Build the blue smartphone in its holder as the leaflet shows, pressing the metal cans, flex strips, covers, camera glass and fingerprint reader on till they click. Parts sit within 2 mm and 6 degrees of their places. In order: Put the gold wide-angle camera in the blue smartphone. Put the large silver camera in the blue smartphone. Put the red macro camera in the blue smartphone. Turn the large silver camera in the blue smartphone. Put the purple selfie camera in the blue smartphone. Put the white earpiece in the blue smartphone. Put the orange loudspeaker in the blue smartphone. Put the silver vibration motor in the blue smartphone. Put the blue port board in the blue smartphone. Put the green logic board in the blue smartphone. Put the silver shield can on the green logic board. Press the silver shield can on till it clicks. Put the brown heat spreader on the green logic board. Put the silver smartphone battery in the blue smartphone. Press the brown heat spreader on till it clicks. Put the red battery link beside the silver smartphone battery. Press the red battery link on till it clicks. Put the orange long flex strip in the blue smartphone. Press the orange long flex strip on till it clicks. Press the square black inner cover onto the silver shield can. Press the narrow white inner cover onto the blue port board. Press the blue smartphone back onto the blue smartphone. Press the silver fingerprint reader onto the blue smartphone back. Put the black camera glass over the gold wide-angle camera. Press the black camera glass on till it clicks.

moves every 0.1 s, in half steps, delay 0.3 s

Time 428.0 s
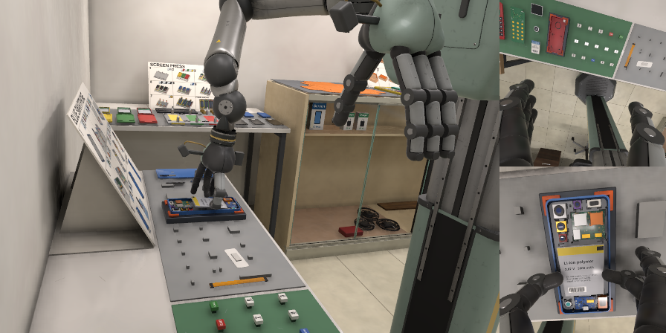C518 R484598483487599496470499595049t500466631i523578644m500532633r477578645e492483545 L542524371501600500456501590126t500576645i523426647m500426647r477426647e599424331

Rt500499501m500501501
Rm500502502
Rt500497504i500509496m500503504r500509495
Rt500497504i500513493m500503504r500514492
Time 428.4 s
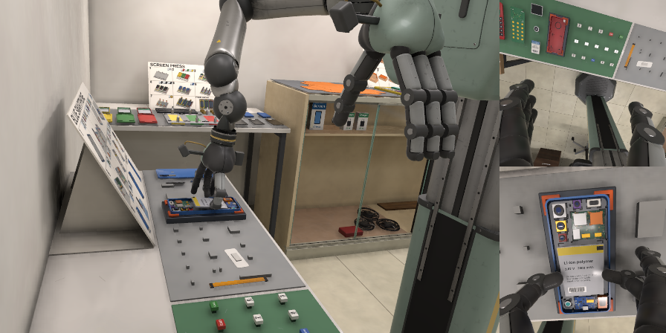C518 R484598483487599496470499595049t500466631i523578644m500532633r477578645e492483545 L542524371501600500456501590126t500576645i523426647m500426647r477426647e599424331

Ri500517490m500502502r500514492
Ri500513491m500503502r500511493
Ri500509494r500508495
R502502500t500497500m500504501r500506496
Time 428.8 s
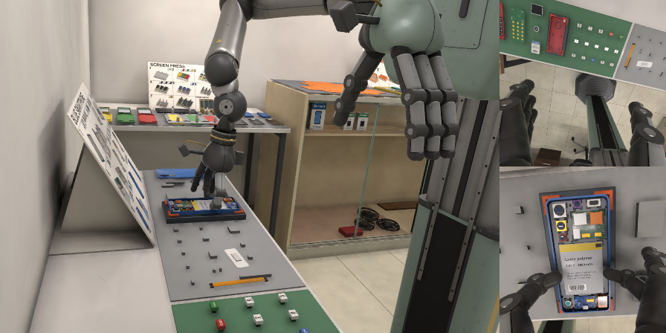C518 R485598483487599497470499595052t500464634i523585642m500534636r477585641e492483545 L542524371501600500456501590126t500576645i523426647m500426647r477426647e599424331

Rt500496500
hold
Rt500495500m500504501
Rm500505501
Rt500496500
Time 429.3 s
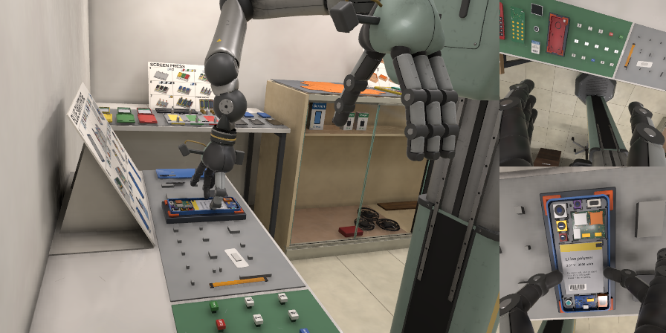C518 R485598483487599496470499595053t500464634i523598633m500535637r477598633e492483546 L542524371501600500456501590126t500576645i523426647m500426647r477426647e599424331

R502494501
R502486501t500497500m500505501
R502484500t500499501
R502486500t500501502i500502498m500499500r500502498
Rt500501501i500503497m500498499r500503497
Rr500504497
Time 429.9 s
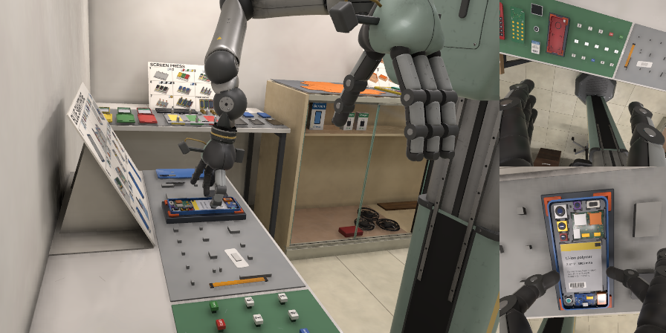C518 R484596483487599497470499595061t500460634i523598633m500539638r477598633e492482546 L542524371501600500456501590126t500576645i523426647m500426647r477426647e599424331

Rt500501500i500503498m500498500
Rm500499500r500502498
R502496500500502500500t500502498i500501499m500497497
R498486500500506500500t500505494m500495494
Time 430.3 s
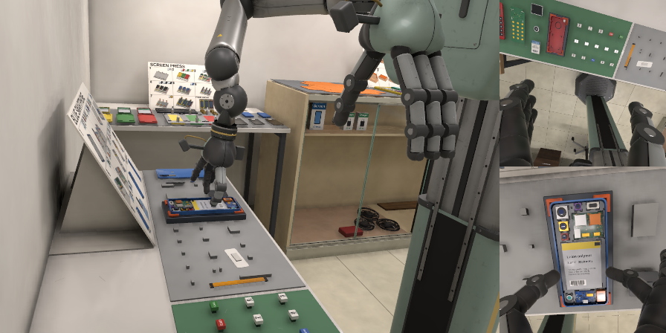C518 R485595483487599496470499595059t500461635i523601630m500538637r477602630e492482546 L542524371501600500456501590126t500576645i523426647m500426647r477426647e599424331

R492478500501514498500m500495494
R483484498501524496500m500495496
R475496498501532496500t500502498m500496499
R471504499500536494500m500496500
R471504499500536494500t500502500m500495500
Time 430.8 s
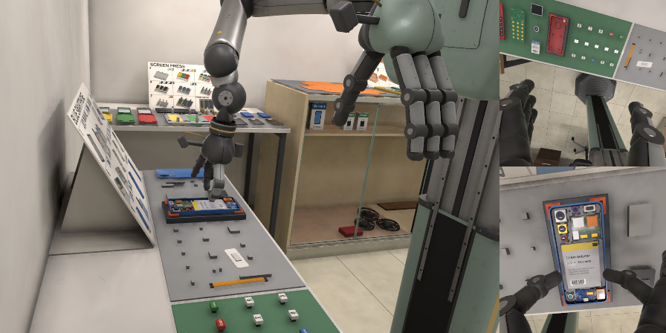C518 R484593483488599497475499597050t500465631i523602629m500533632r477602629e492481546 L542524371501600500456501590126t500576645i523426647m500426647r477426647e599424331

R471504501500536494500t500503501m500495500e490500478
R471506501500536494500m500495500e491502482
R471504501499536494500t500504500m500495500e494506483
R473506501499536494500t500506500m500495500e495506487
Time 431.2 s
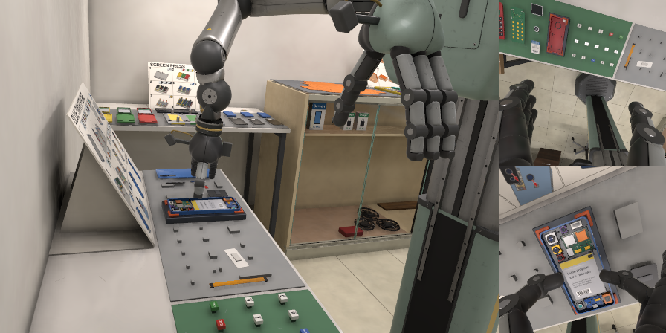C518 R477593482492600500501500600043t500467629i523602629m500528631r477602629e491481543 L542524371501600500456501590126t500576645i523426647m500426647r477426647e599424331

R471506501499536494500m500495500e495504487
R473508501499534494500t500505500m500495500
R482510501497526497500t500504500m500495500
R490512501498514499500t500504500m500495500
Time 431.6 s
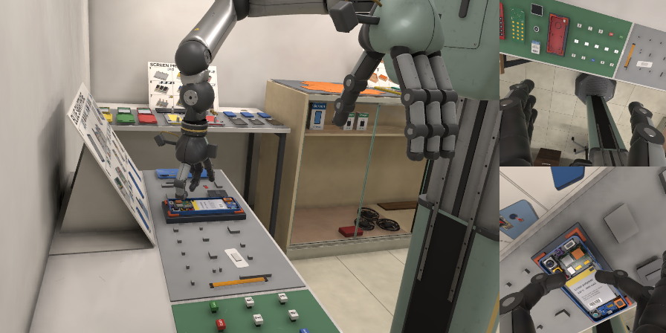C518 R471594483497600501528500596034t500471629i523602629m500522631r477602629e490482541 L542524371501600500456501590126t500576645i523426647m500426647r477426647e599424331

R498506500500506500500t500504500m500495500
Rt500504500m500495500
Rt500505500m500495500
Rt500505499m500495500
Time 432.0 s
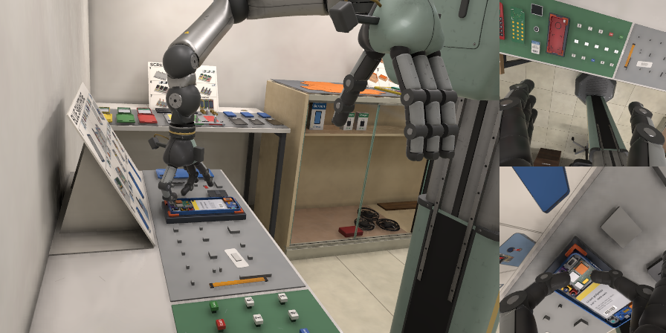C518 R466597483500600500546500589023t500476629i523602629m500517631r477602629e489483539 L542524371501600500456501590126t500576645i523426647m500426647r477426647e599424331

Rt500505499m500495500
Rt500505499m500495500
Rt500505500m500495500
Rt500505500m500496500
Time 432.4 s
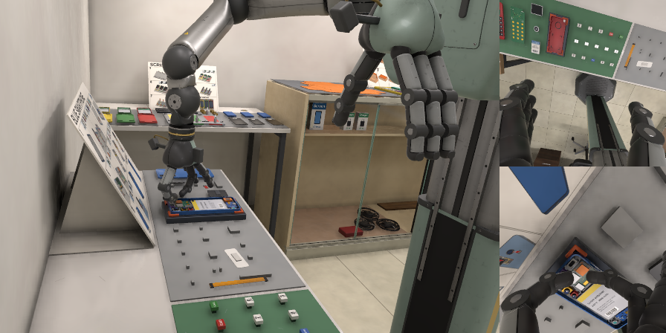C518 R466597483500600500547500588013t500480630i523602629m500511631r477602629e489483539 L542524371501600500456501590126t500576645i523426647m500426647r477426647e599424331

Rt500505500
Rt500505500
Rt500505500
Rt500505500
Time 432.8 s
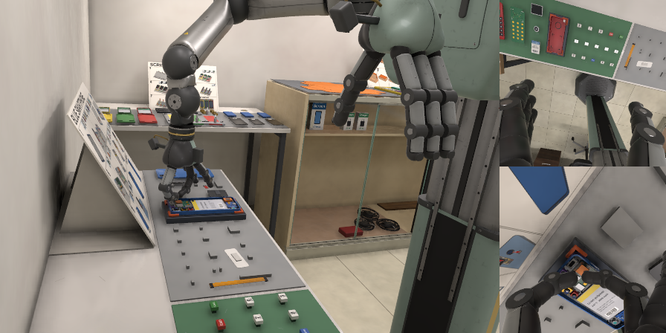C518 R466597483500600500547500588003t500485629i523602629m500506631r477602629e489483539 L542524371501600500456501590126t500576645i523426647m500426647r477426647e599424331

Rt500505499
Rt500502498i500499501m500496498r500499501
Rt500503497i500496503m500492496r500497503
Rt500504496i500494505m500490494r500494505
Ri500494505r500494505
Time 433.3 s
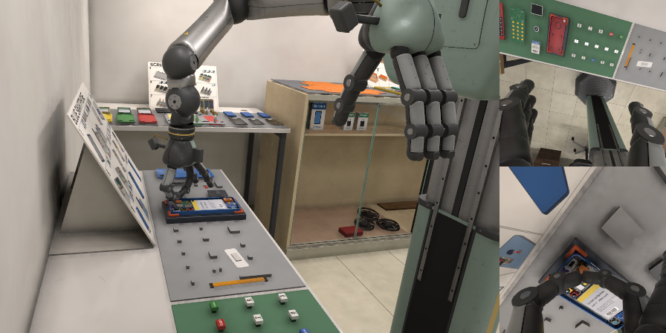C518 R466597483500600500547500588000t500491630i523602629m500506632r477602629e489483539 L542524371501600500456501590126t500576645i523426647m500426647r477426647e599424331

Ri500494505r500494505
Ri500494505r500494505
Ri500493505r500493505
Ri500493504r500493504
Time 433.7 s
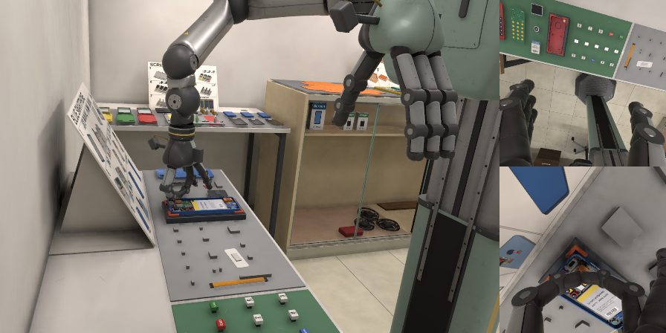C518 R466597483500600500547500588000t500491629i523597634m500504631r477597634e489483539 L542524371501600500456501590126t500576645i523426647m500426647r477426647e599424331

Rt500506497i500493504m500490494r500493504
R502504500t500510493i500494504m500483488r500494504
R502512500t500515489i500494503m500477481r500493504
R502514501i500493503m500477480r500493503
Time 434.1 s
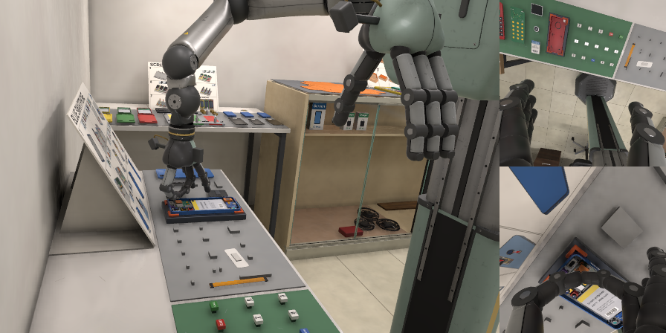C518 R466597483500600500547500588000t500491629i523589639m500504630r477589639e489483539 L542524371501600500456501590126t500576645i523426647m500426647r477426647e599424331

R502512501i500496502r500496502
R502510501i500496502m500478481r500496502
R504508499
R504508501
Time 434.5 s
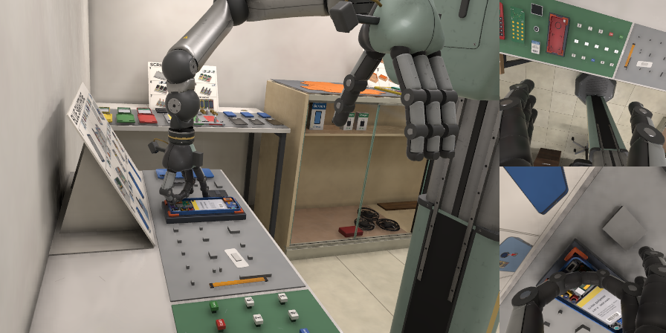C518 R466600483500600500547500588000t500492628i523581643m500503630r477581643e489485538 L542524371501600500456501590126t500576645i523426647m500426647r477426647e599424331

hold
Rm500478482r500499500
hold
R504506501
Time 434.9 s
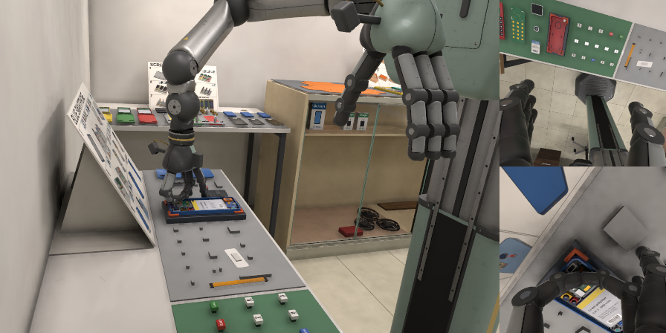C518 R466600483499600500547500588000t500492627i523579645m500503629r477579645e489485538 L542524371501600500456501590126t500576645i523426647m500426647r477426647e599424331

R504492501
R505474503500504500500m500478483
R506466517502526500500t500508494i500505498m500486489r500505498
R512474532503548497500t500493499i500515491m500506498r500516491
R517484541505562495500t500481502i500516491m500522501r500518489
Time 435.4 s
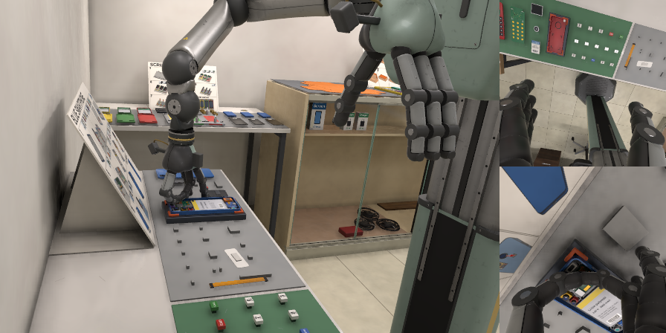C518 R466600483500600501547500588000t500492628i523578645m500503629r477578645e489485538 L542524371501600500456501590126t500576645i523426647m500426647r477426647e599424331

R517492543505568495500t500480503i500513491m500524502r500520487
R516498546504570493500t500483503i500512491r500513490
R514500546504572493500i500509493m500510501r500507494e515502527
R513500544502570491500r500503497e515498527
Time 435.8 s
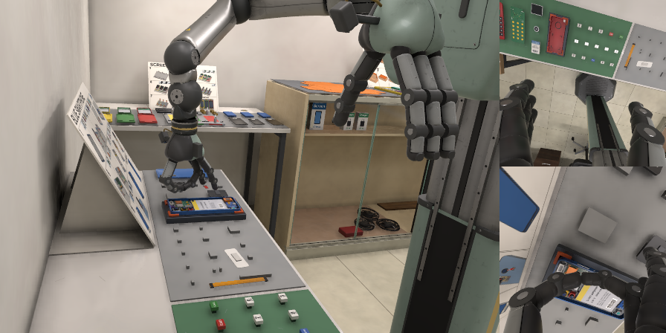C518 R468595489502600502572497570003t500487627i523589639m500508628r477589639e491483544 L542524371501600500456501590126t500576645i523426647m500426647r477426647e599424331

R516498546502570491500
R518498547502570491500t500499500
R518498547500570492500t500500499
R516498547498572492500
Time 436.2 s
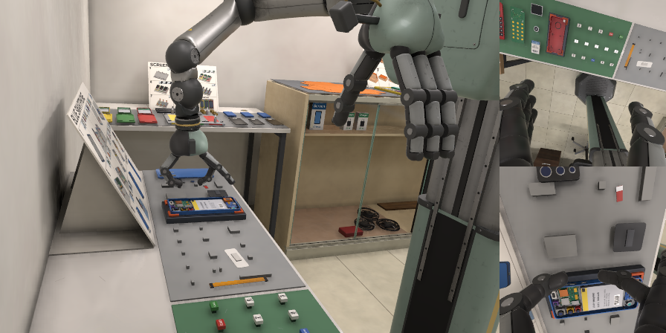C518 R471595498509600502597491523038t500471630i523602630m500527631r477601630e495483551 L542524371501600500456501590126t500576645i523426647m500426647r477426647e599424331

R516498546498572492500
R516500546496570493500
R518500545494570493500
R518500545495568495500
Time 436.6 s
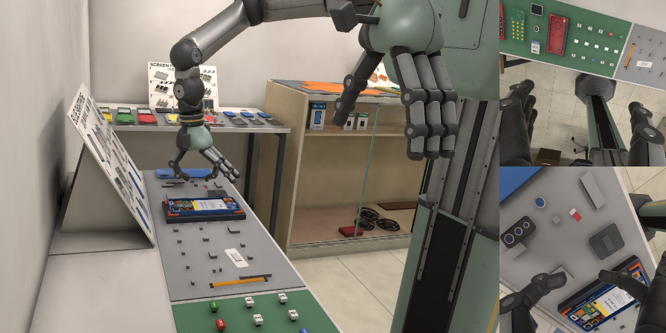C518 R475595508514599496594485471039t500471629i523602629m500527631r477602629e502483560 L542524371501600500456501590126t500576645i523426647m500426647r477426647e599424331

R517500541495562495500
R515510533495552497500
R510518524498538499500
R507522513498520499500
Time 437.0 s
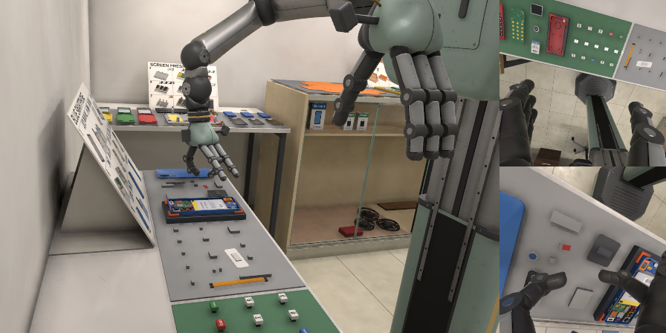C518 R478595518514598485566479428039t500471629i523602629m500527631r477602629e512482571 L542524371501600500456501590126t500576645i523426647m500426647r477426647e599424331

R503522505
R502514500
hold
hold
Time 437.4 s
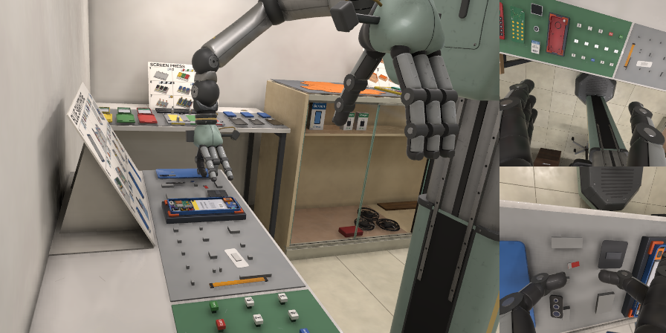C518 R480598524510597479542476412039t500471629i523602629m500527631r477602629e517481575 L542524371501600500456501590126t500576645i523426647m500426647r477426647e599424331

hold
R501506498
R501516498
R503516497
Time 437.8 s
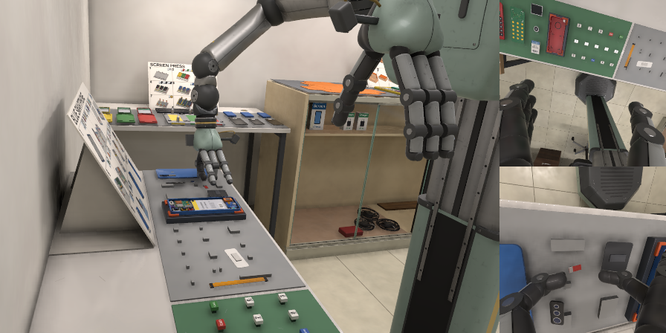C518 R480601524510597478542476412039t500471629i523602629m500527631r477602629e517482575 L542524371501600500456501590126t500576645i523426647m500426647r477426647e599424331

R503512497
R505506495
R506502492
R509502487t500500501
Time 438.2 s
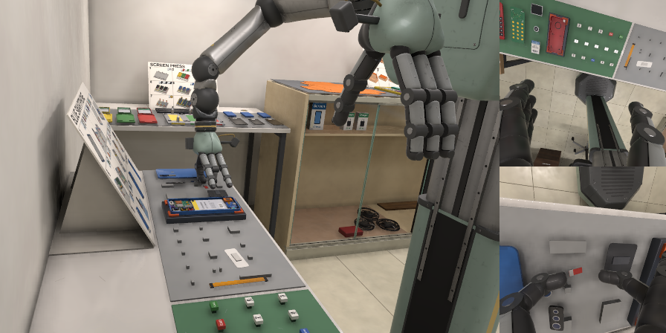C518 R480603524510597478542476412039t500471629i523602629m500527631r477602629e515483574 L542524371501600500456501590126t500576645i523426647m500426647r477426647e599424331

R509502487
R509502487
R509500487t500502501
R508490490
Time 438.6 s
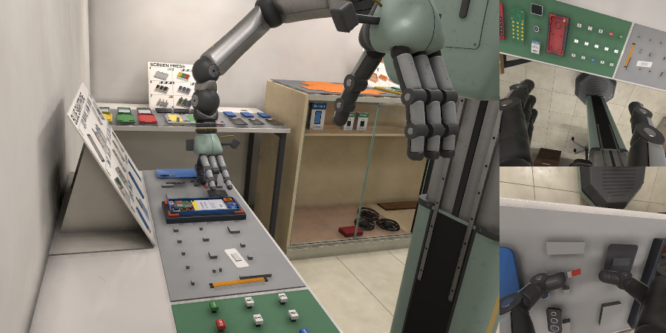C518 R480604523510597479542477412040t500469628i523602629m500527631r477602629e515483573 L542524371501600500456501590126t500576645i523426647m500426647r477426647e599424331

R505480497
R502474501t500501500
R502478501
hold
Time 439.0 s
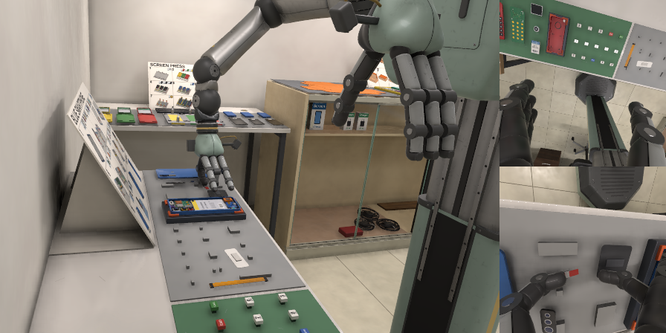C518 R481603521510597479542477412039t500470629i523602629m500527631r477602629e515483573 L542524371501600500456501590126t500576645i523426647m500426647r477426647e599424331

hold
hold
hold
R502496500
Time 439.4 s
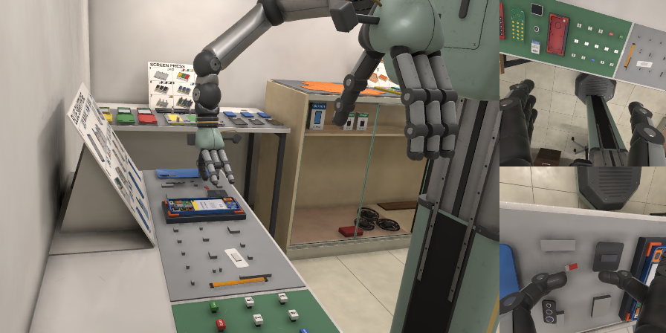C518 R481599521510597478542476412039t500471629i523602629m500527631r477602629e517482575 L542524371501600500456501590126t500576645i523426647m500426647r477426647e599424331

R502490500502498500500t500503500m500496500
R502476500502492500500t500507500m500493500
R502474500502476501500t500510500m500490500
R500480502507454502500t500511500m500490500e480496485
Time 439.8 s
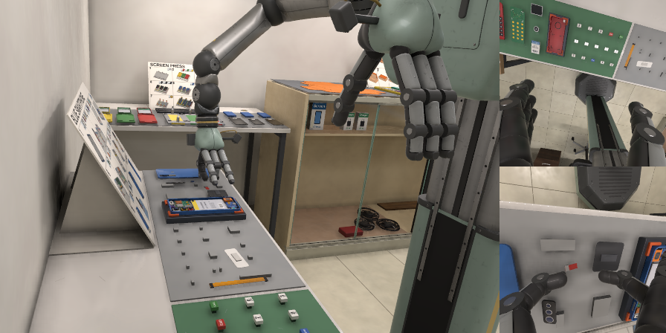C518 R481599521510597478542476412039t500471629i523602629m500527631r477602629e517482575 L542524371501600500456501590126t500576645i523426647m500426647r477426647e599424331

R499488502509436504500m500495500e469500475
R495492503510428506500t500503499e468502473
R499496504510426506500t500499498i500499501m500493497r500499501
R501496504508424508500t500497499i500500499m500498500r500501500
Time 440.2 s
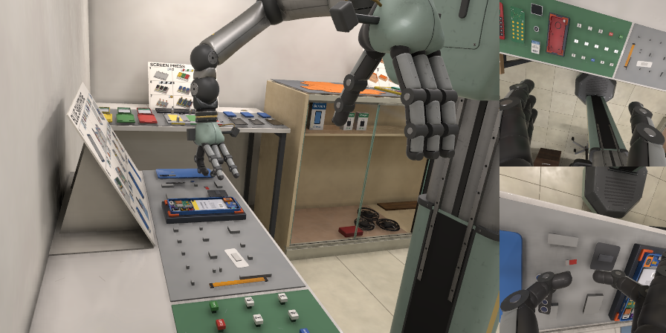C518 R481595522514598483558478421022t500479630i523602629m500519631r477602629e515481574 L542524371501600500456501590126t500576645i523426647m500426647r477426647e599424331

R501498506506424509500t500501500
R501498506506426509500t500502499i500500499m500497499r500500501
R501500504505428511500t500509496i500499501m500488494r500496504
R501502504503430512500t500502500i500504497m500501500r500499501
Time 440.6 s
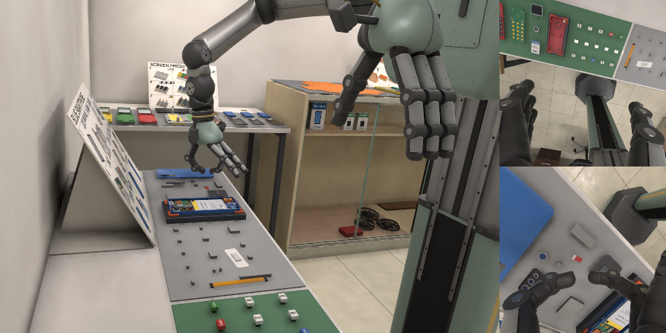C518 R480594523514599497592486462014t500481629i523602630m500513629r477602629e510481569 L542524371501600500456501590126t500576645i523426647m500426647r477426647e599424331

R501504506502438510500t500501501r500501499
R501506504502448508500
R501510504501466504500i500503497
R502518501499484502500m500501501
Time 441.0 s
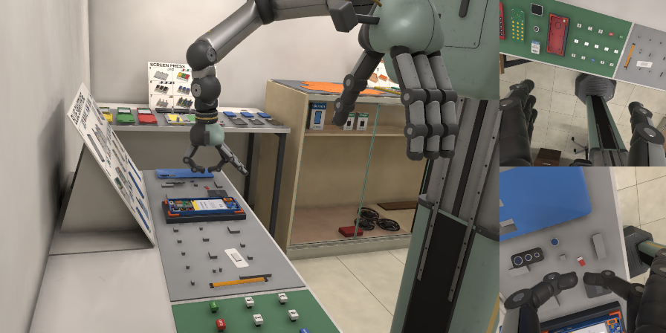C518 R479595524506600507599493516004t500486627i523599633m500507627r477601631e510481569 L542524371501600500456501590126t500576645i523426647m500426647r477426647e599424331

R502516500499494502500
R502506500i500503497
hold
R504498499
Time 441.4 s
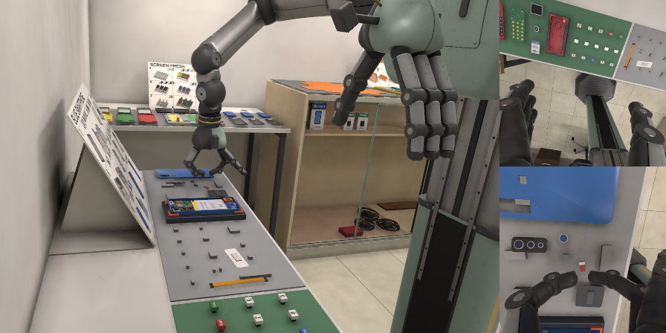C518 R479598525500600508591496542012t500484629i523600631m500514630r477601630e510482569 L542524371501600500456501590126t500576645i523426647m500426647r477426647e599424331

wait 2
R502508500500500498500
R502520501
R502524501500500498500e486504487
R502522500
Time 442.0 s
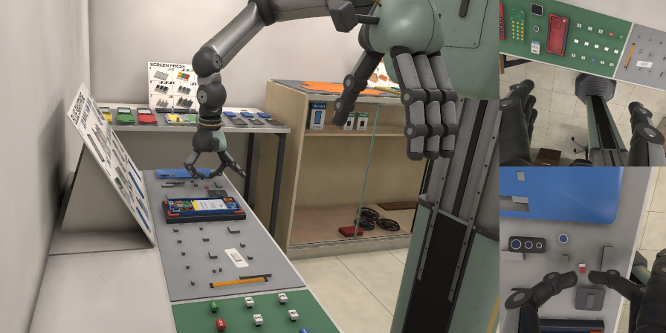C518 R479599525500600508590497543012t500484629i523600632m500514631r477601630e510482569 L542524371501600500456501590126t500576645i523426647m500426647r477426647e599424331

R501516498500500500500
R506510499
hold
R502500500
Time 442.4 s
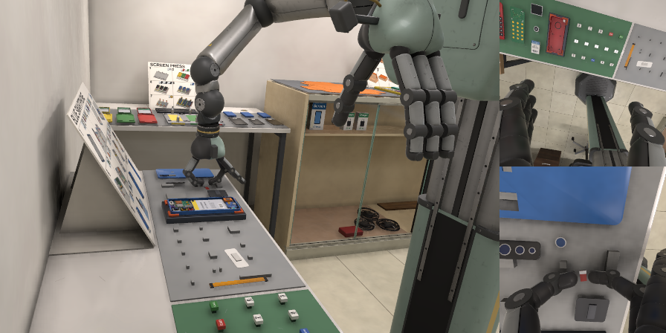C518 R479604525501600507590496543012t500484629i523600632m500514631r477601630e508483567 L542524371501600500456501590126t500576645i523426647m500426647r477426647e599424331

hold
hold
R502502500500500498500t500504500i500503497m500497501
Rt500505500m500496501
hold
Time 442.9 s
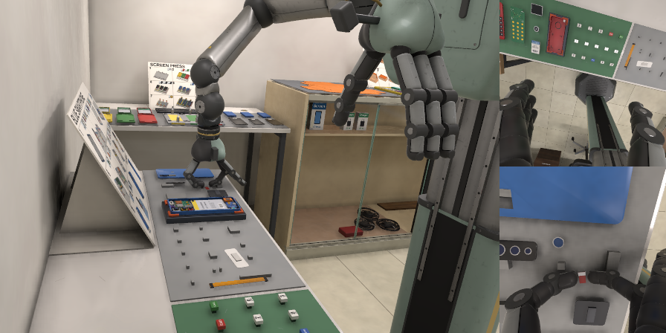C518 R479605525502600508590495543012t500484629i523600632m500514630r477601630e508484566 L542524371501600500456501590126t500576645i523426647m500426647r477426647e599424331

R500502500500500500500t500504500m500495500
Rt500504500i500503497m500495500
Rt500504500m500495500
R502502500500500502500t500500499i500503498m500497498r500501499
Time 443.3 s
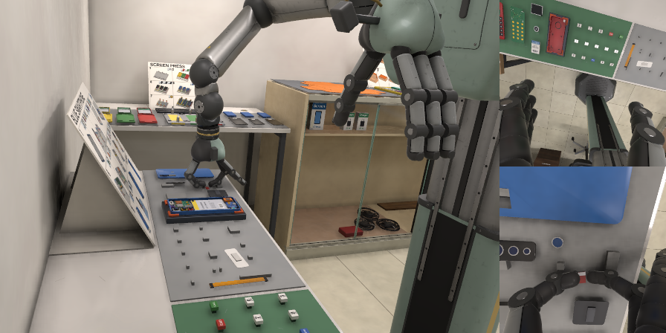C518 R479605525503600507590494543006t500488629i523600632m500512631r477601630e507484566 L542524371501600500456501590126t500576645i523426647m500426647r477426647e599424331

R502500500t500501498i500500499m500494496r500498502
R502490500i500497503r500495504
R502480500t500503498i500494505m500493497r500493505
R502476500i500494505m500494497r500494505
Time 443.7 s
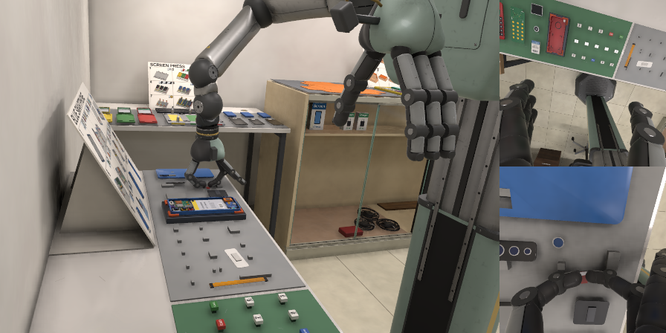C518 R479605525503600508590494543004t500490630i523599632m500511632r477601630e507484566 L542524371501600500456501590126t500576645i523426647m500426647r477426647e599424331

R502478500i500494505r500493505
Ri500495504r500493504
Ri500496503r500496503
R502498500i500498501r500496502
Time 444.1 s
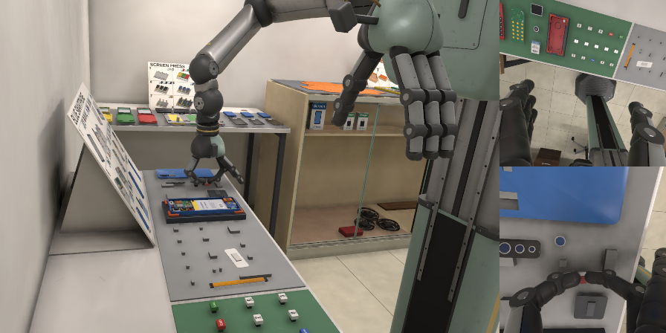C518 R479603525503600508590494543004t500488629i523597634m500510631r477595635e508483567 L542524371501600500456501590126t500576645i523426647m500426647r477426647e599424331

Rr500495503
R502496500r500498501
R502484500r500497501
R503470495500496500500
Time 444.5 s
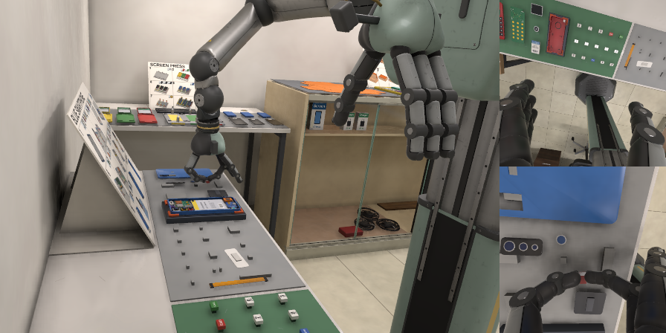C518 R479601525503600508590494543004t500488629i523591639m500510631r477590639e508483567 L542524371501600500456501590126t500576645i523426647m500426647r477426647e599424331

R499466482500482500500r500497501
R497470464500466498500r500497501
R493482446500450498500
R491494438500438498500
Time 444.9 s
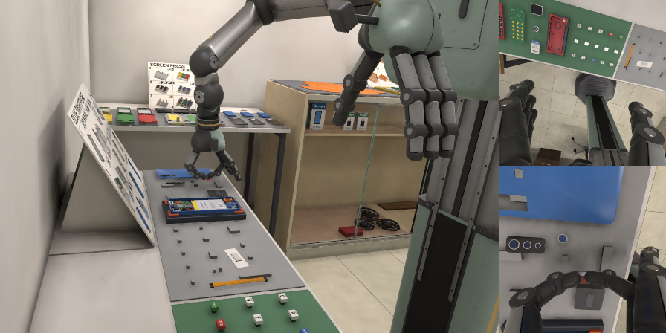C518 R479598525503600508590494544004t500488629i523586642m500510631r477585642e509482568 L542524371501600500456501590126t500576645i523426647m500426647r477426647e599424331

R489498433500432498500
R491498432500434498500e458502447
R491498432500432498500
R491498434500432498500
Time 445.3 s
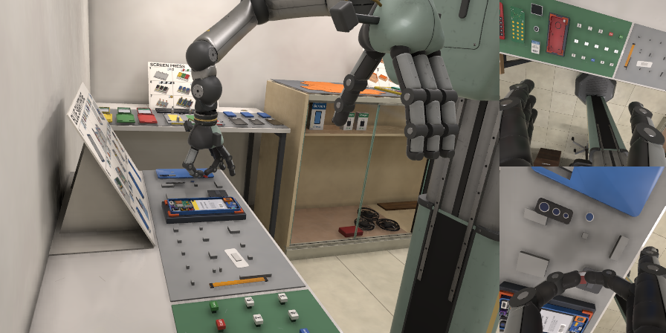C518 R477594514502600508569493573004t500488629i523586642m500510631r477582643e504482563 L542524371501600500456501590126t500576645i523426647m500426647r477426647e599424331

R492498436500436498500
R491498440500440498500
R493498448500446498500
R494502454500454498500
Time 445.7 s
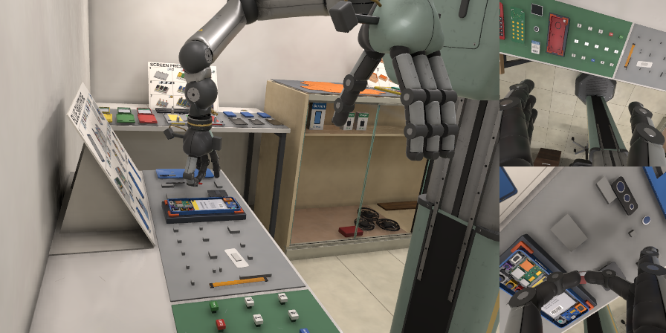C518 R474594500500600508524492597004t500488629i523586642m500510631r477581643e496483552 L542524371501600500456501590126t500576645i523426647m500426647r477426647e599424331

R497508464500464500500
R497514474500474500500
R501516487500486500500
R501516498
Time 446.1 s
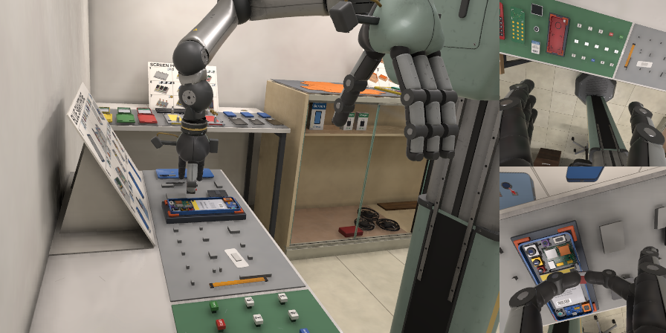C518 R472594488499600507483493598004t500488629i523586642m500510631r477581643e490484542 L542524371501600500456501590126t500576645i523426647m500426647r477426647e599424331

hold
hold
R502498500
hold
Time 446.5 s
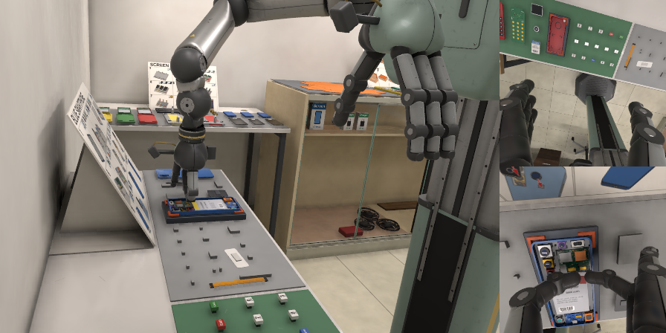C518 R471598485498600507471492595004t500488629i523586642m500510631r477581643e489485538 L542524371501600500456501590126t500576645i523426647m500426647r477426647e599424331

hold
R502502501500500498500
R500506502i500504497m500496498
R500506502500500498500t500501499i500501499m500499499
Rt500499500i500501500m500501500
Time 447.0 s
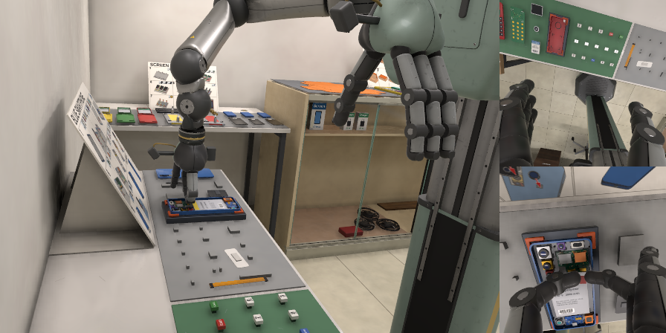C518 R471598485498600507471492595004t500488629i523586642m500510631r477581643e489486538 L542524371501600500456501590126t500576645i523426647m500426647r477426647e599424331

hold
Rt500498500m500501500
R502498500t500498500m500502500
Rt500498500i500502499m500503500r500503499
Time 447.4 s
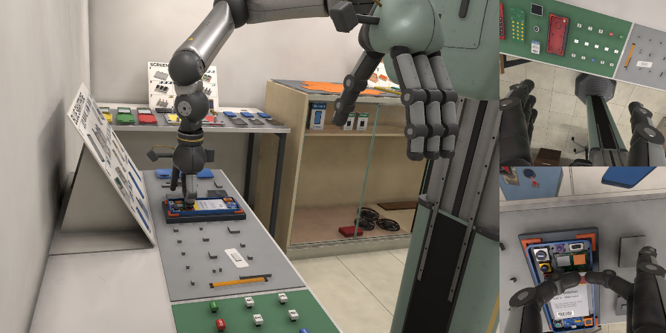C518 R471600485499600507471493595004t500488629i523584643m500510631r477581643e489486538 L542524371501600500456501590126t500576645i523426647m500426647r477426647e599424331

Rt500498500
Rr500502499
Ri500501500
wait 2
R502494500
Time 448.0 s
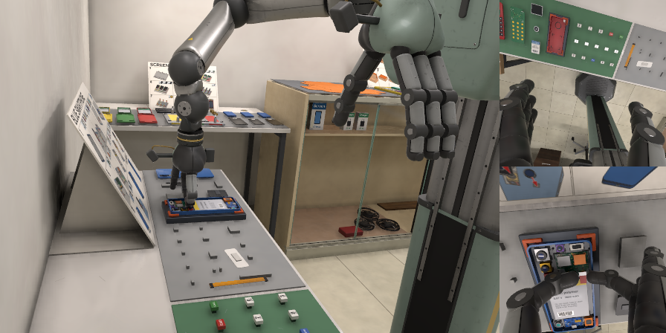C518 R471599485499600507471493595010t500485629i523588641m500513630r477584642e489486538 L542524371501600500456501590126t500576645i523426647m500426647r477426647e599424331

R502488500
R502488501i500506496r500507496
R502490501i500510493r500511493
Ri500508494r500512493
Ri500510492r500510493
Rr500508494
